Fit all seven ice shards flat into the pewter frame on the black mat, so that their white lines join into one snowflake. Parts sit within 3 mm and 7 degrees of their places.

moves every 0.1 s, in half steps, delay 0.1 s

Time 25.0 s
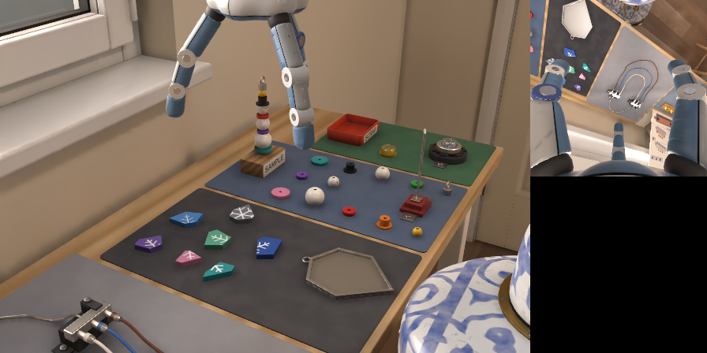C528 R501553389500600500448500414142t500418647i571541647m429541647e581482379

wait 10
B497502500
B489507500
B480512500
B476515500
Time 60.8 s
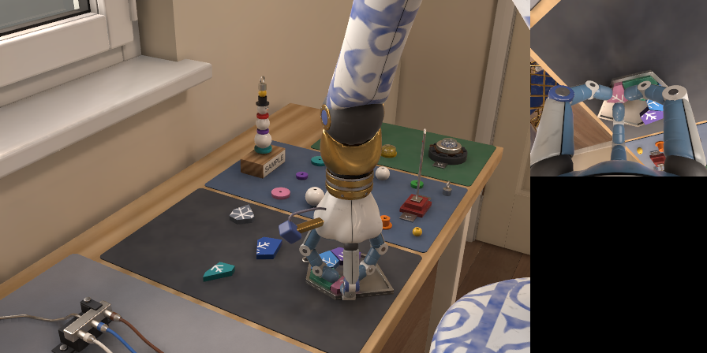C528 R529631419501600498499502600018t500482633i515508632m486508632e544497384

hold
R500500500t500504498i495495496m503498499
Rt500501499i498498498m501499499
Rt500499500i501500500m499500500
Rt500498500i501501500m499501500
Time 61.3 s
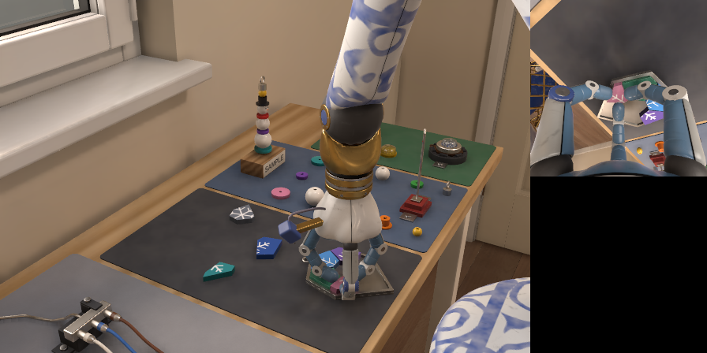C528 R529631419501600498499502600019t500482633i515508632m486508632e544497384

Rt500498500i502501500m498502500
Rt500497500i503502500m497502500
Rt500494500i506504500m494503500
Rt500489501i510506501m490506501
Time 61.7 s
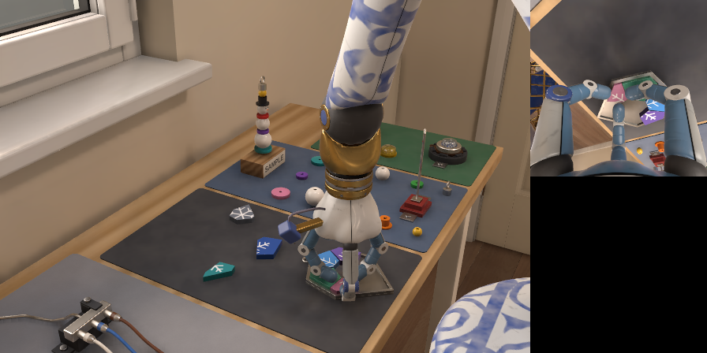C528 R529631419501600498499502600024t500479633i517509632m483510632e544497384

Rt500491501
Rt500495500i507504501
R500498500i505503500
R500490500
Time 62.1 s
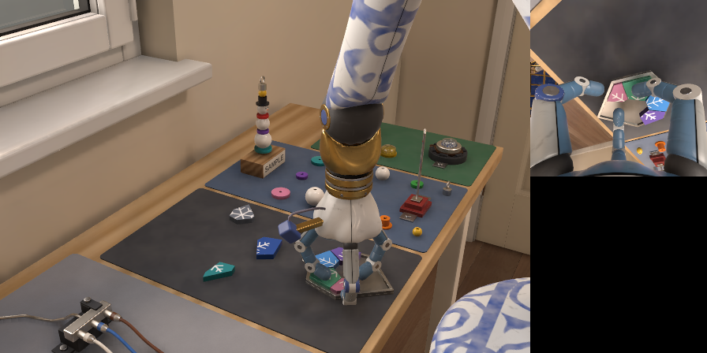C528 R529631419501600498499502600043t500470633i525515632m474515633e544497384

R499480501500498500500i502501500
R492470509500492500500i499500500
R481466518500482500500
R460476539500464500500
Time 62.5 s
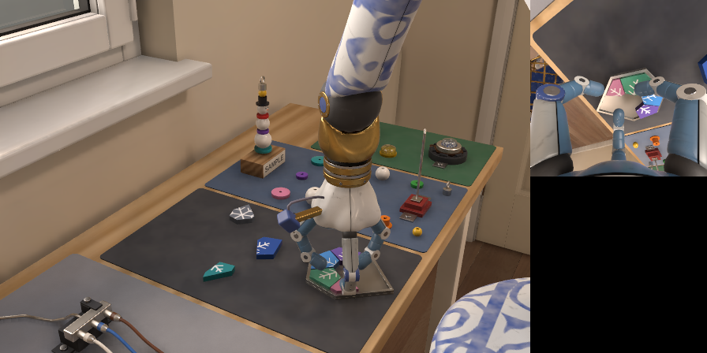C528 R527626420501600498495502600045t500470633i527516632m474515633e546495382

R441492557500446500500
R429500571501436501500
R429502571500434503500
R430506569500434503500
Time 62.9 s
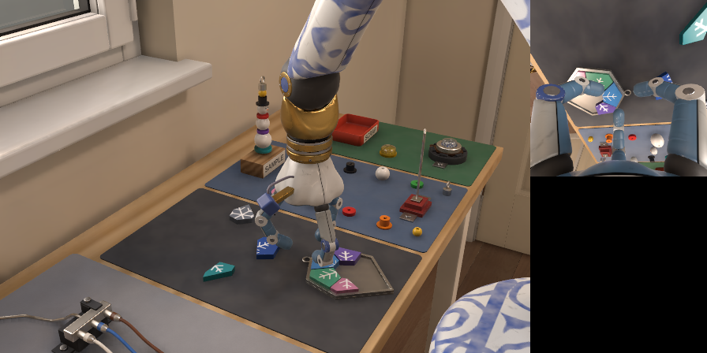C528 R515624433502600499457502590045t500470633i526516632m474515633e543499387

R434512565502440504500
R452516548502458504500e478534531
R472516529503474503500
R488510511501488501500
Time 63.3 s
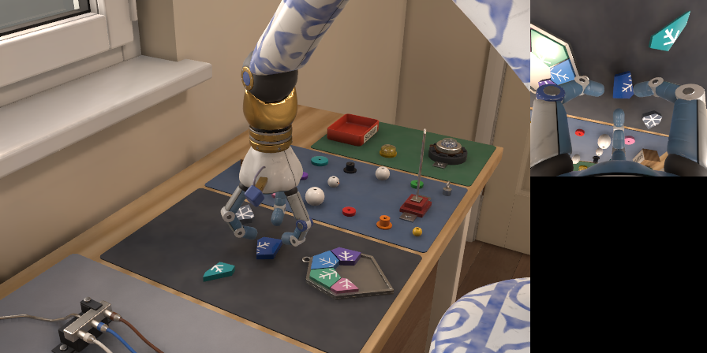C528 R503627444501600499427501569045t500470633i526516632m474515633e537507396

R497504503
hold
hold
hold
R500508500
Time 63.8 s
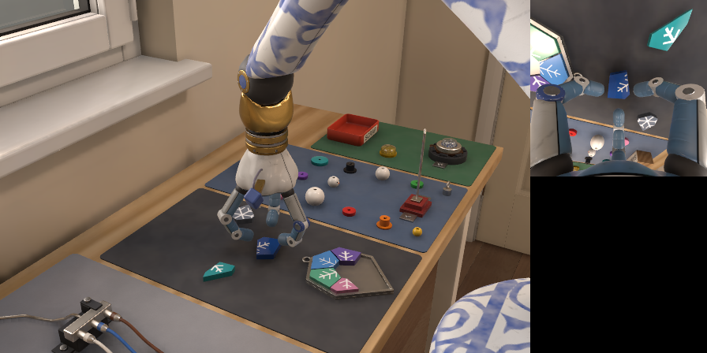C528 R502628445500600500425500566045t500470633i526516632m474515633e536509397

R500518500
R500522500
R500518500
R500512500
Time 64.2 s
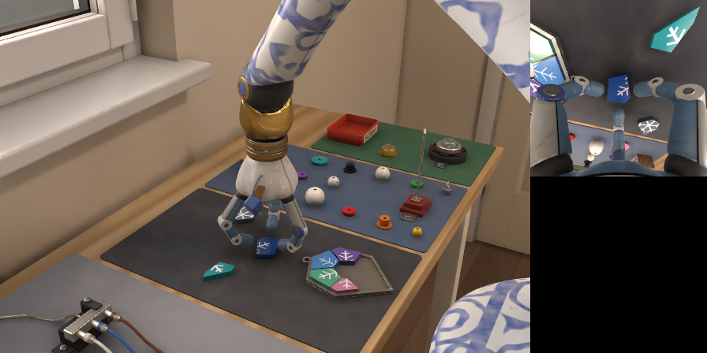C528 R502631445500600500425500566045t500470633i526516632m474515633e535510398

R500508500
hold
R500500500500498500500
hold
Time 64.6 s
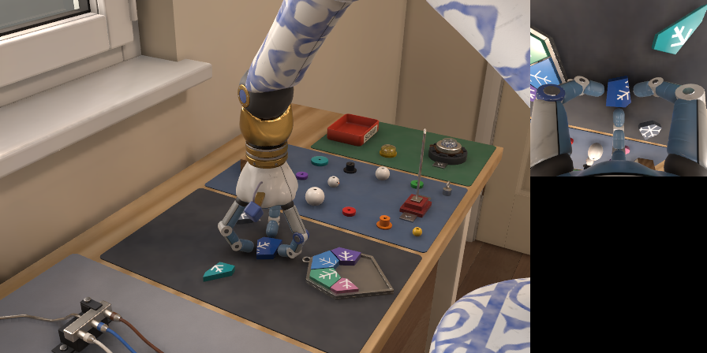C528 R502633445500600500425500566045t500470633i526516632m474515633e534511399

hold
Ri498498500m503498499
Rt500503499i496497500m505497499
Rt500503500
Rt500504500i496498500m504497500
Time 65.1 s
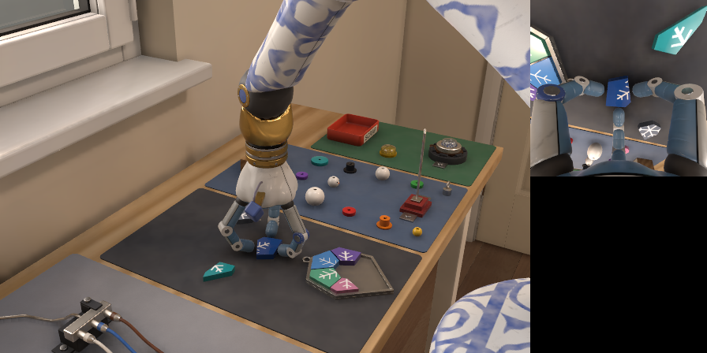C528 R502633445500600500424500566042t500470633i525514632m476514633e534511399

Rt500505500i496498500m504498500
Rt500505500i496498500m504498500
Rt500504500i496498500m504498500
Rt500500499i499499499m501499499
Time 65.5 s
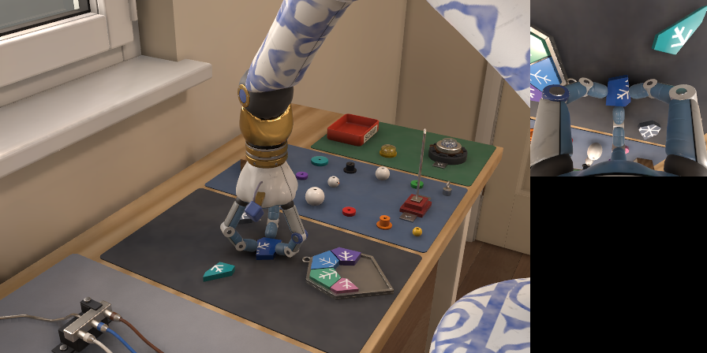C528 R502632445500600500424500566032t500475633i521513633m480512633e534511399

Rt500502498i496497497m504498497
Rt500504497i493495496m506496496
Rt500505497i493495495m506496496
R501490499
R503478497500502500500
R512466492500510500500i493495496m506497497
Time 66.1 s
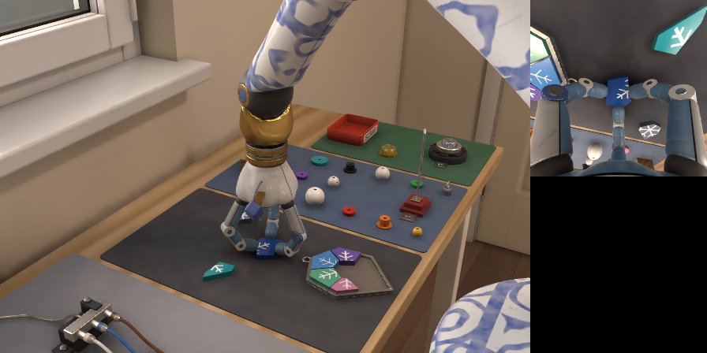C528 R502632445500600500424500566031t500474633i521512632m481511632e535511399

R527462484500524500500
R555470466500548500500
R579480450500568500500
R593488441500580500500
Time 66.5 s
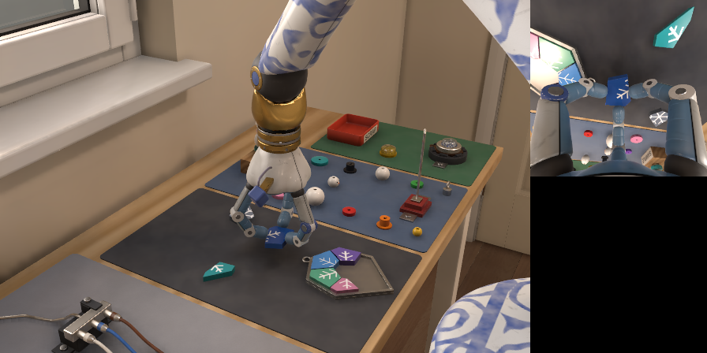C528 R508625441500600500438500579031t500474633i521512632m481511632e539504394

R598496437499584499500
R597506439499584499500
R590514444499578499500
R566518459500556497500
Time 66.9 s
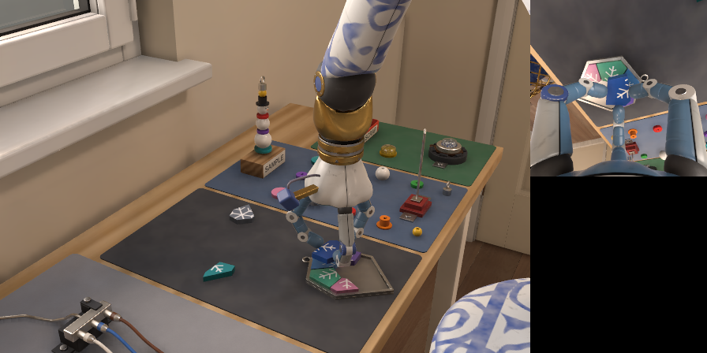C528 R528624429499600500493500600031t500474633i521512632m482511632e548495386

R537516477500534497500
R515512489
R507506495499504499500
hold
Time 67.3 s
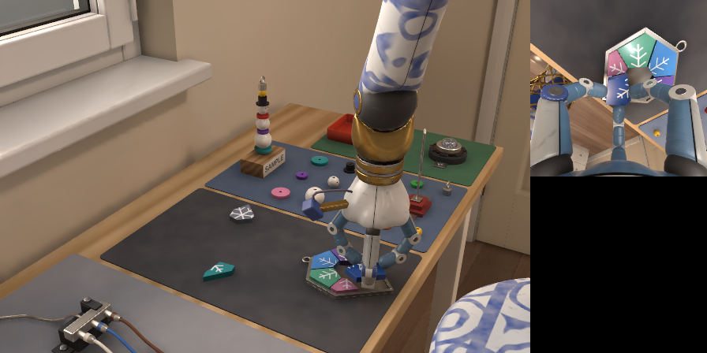C528 R538627422500600500522500598031t500474633i521512632m482511632e550494384

hold
hold
R503504503500502500500
R506508502499504501500
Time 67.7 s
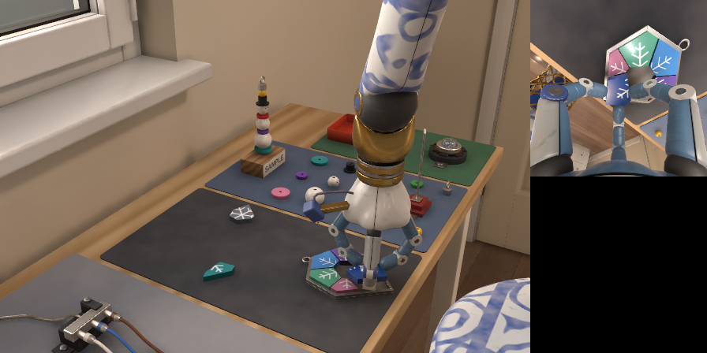C528 R538628422500600500522500597031t500474633i521512632m482511632e550494385

R506508500i493494495m504497498
R503504500
R500504500
R500506500
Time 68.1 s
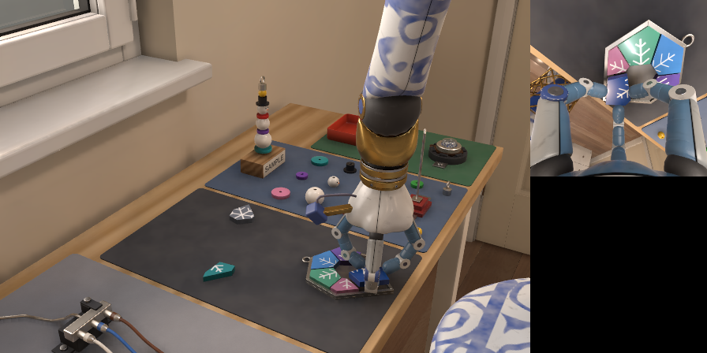C528 R539629423500600499524501597031t500474633i521512632m482510632e549495387

R500508500
R500508500
R500508500500502500500
R500508500
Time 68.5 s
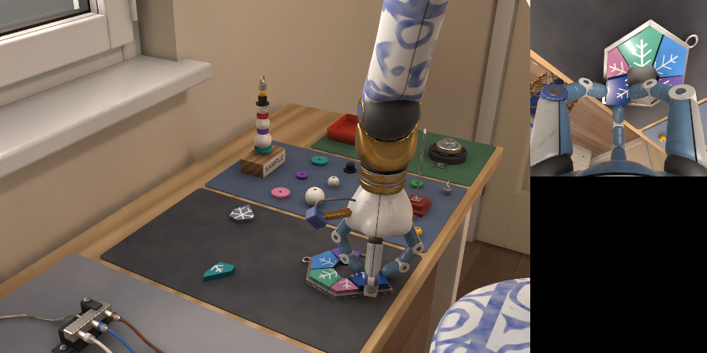C528 R539631422500600499524501597031t500474633i521512632m482510632e549496388

R501504499
R501502496
R501502496
R501502496
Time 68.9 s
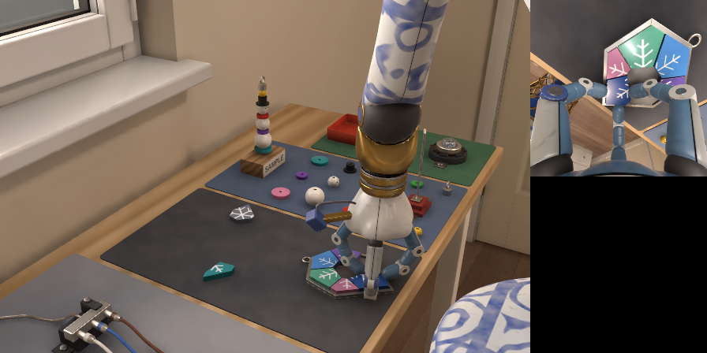C528 R539632422500600499525501597031t500474632i521512632m482510632e548496388

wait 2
Rt500505498i495495497m502498500
Rt500502499i498498499m501499500
Rt500499500i501500500m499500500
Rt500498500i501501500m499501500
Rt500497500i502501500m498501500
Rt500497500i503502500m497502500
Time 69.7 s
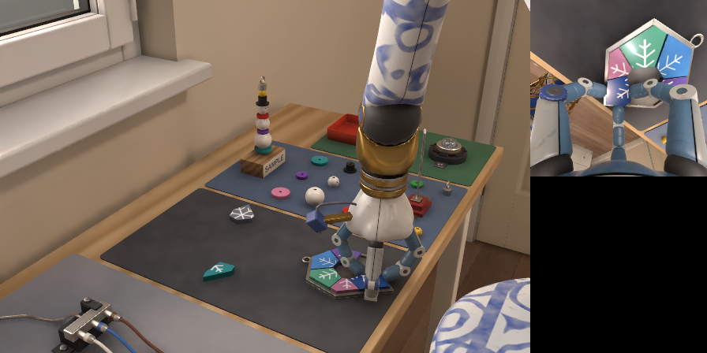C528 R539632422500600499525501597033t500473632i522512632m481511632e548496388

Ri503502500
Ri502501500m498501500
R500498500
R500488500
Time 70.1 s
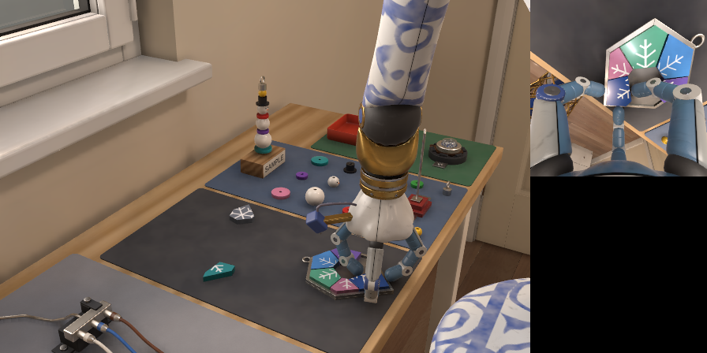C528 R539632422500600499525501597039t500471632i524514632m479512632e548496388

R497478500m497502500
R487468502500496500500t500501500m497502501
R468464506500490500500
R437474511501480499500
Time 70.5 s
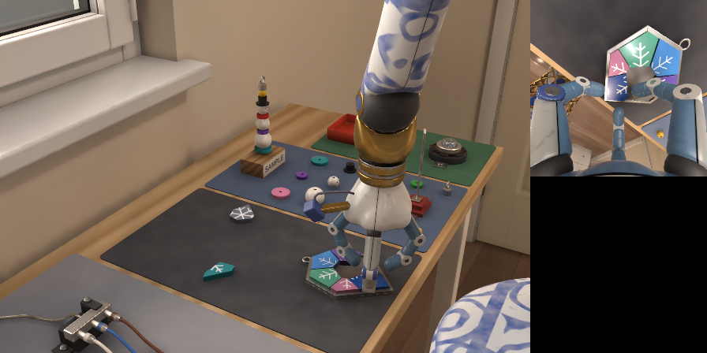C528 R537627422499600499523501597040t500471632i524514632m476514632e550494385

R408486517501472499500e459520480
R389494519500466500500
R384498520500464500500
R384500520501464501500
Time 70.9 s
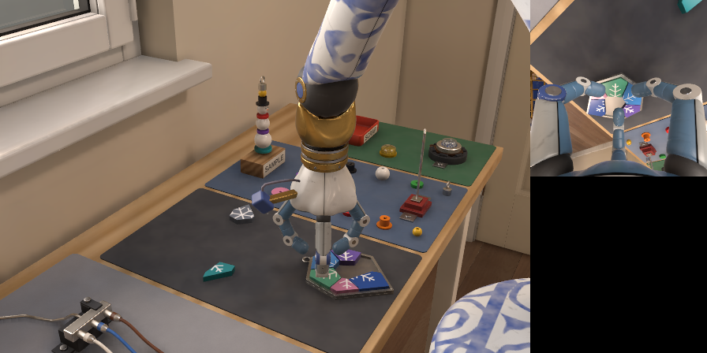C528 R518624425500600499502501600040t500471632i524514632m476514632e543497381

R382502518500464503500
R388506518500466503500
R396512518500468503500
R424516513501476501500
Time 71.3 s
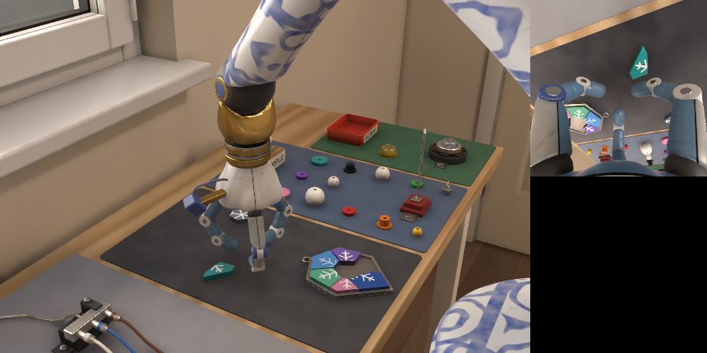C528 R494625429501600500477500597040t500471632i524514632m476514632e533506383

R455516508500486503500
R483510504
R496504502
hold
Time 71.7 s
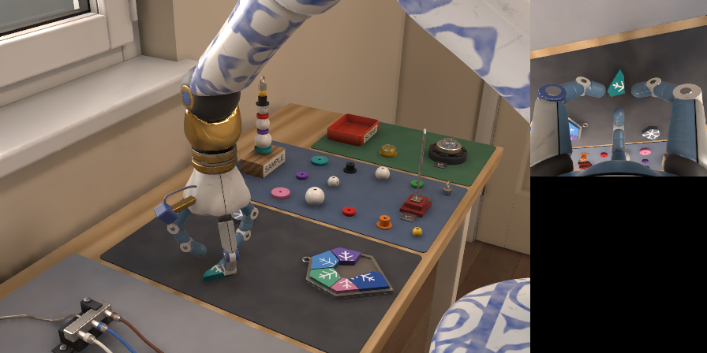C528 R485627431500600500468500595040t500471632i525514632m476514632e527513385

R500500500
hold
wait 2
R500510500t500501500
R501518499t500503499i497498499m503498499
